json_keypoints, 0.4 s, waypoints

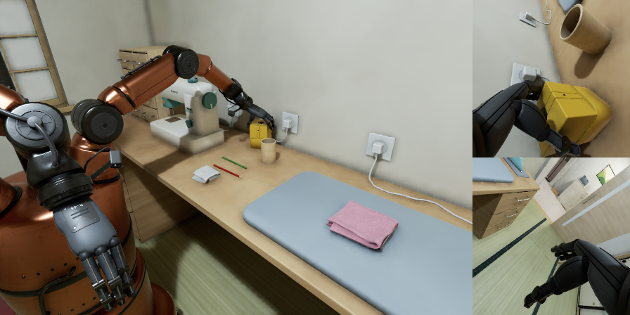R 510 20 211, 0 0 -100, 100 0 0, 81, tips 13 -10 103, 18 89 104, 3 90 105, -11 90 102. L 47 828 91, -15 30 -94, -89 -46 -1, 81, tips 13 18 99, 18 -94 102, 3 -95 103, -11 -96 99. Camera 845 -26 523, -67 59 -44, 68 74 -5
{"right": {"points": [509.5, 19.8, 330.5, 459.3, 19.9, 210.5, 559.9, 19.8, 210.5], "thumb": [12.5, -10.3, 103.3], "index": [17.8, 89.0, 104.3], "middle": [3.3, 89.6, 105.3], "ring": [-10.6, 89.9, 102.2]}, "left": {"points": [64.7, 792.2, 204.4, 2.6, 804.4, 90.7, 91.7, 851.2, 91.6], "thumb": [12.7, 17.7, 99.3], "index": [17.5, -94.1, 101.8], "middle": [3.3, -95.0, 102.9], "ring": [-10.5, -96.2, 98.7]}}

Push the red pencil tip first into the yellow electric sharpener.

{"right": {"points": [509.2, 20.0, 330.6, 459.0, 20.1, 210.6, 559.6, 20.0, 210.7]}, "left": {"points": [63.8, 792.1, 203.7, 1.7, 804.2, 90.1, 90.7, 851.0, 90.8], "thumb": [12.7, 13.6, 101.8], "index": [17.5, -95.4, 100.3], "middle": [3.4, -86.0, 105.6], "ring": [-10.5, -87.5, 101.7]}}
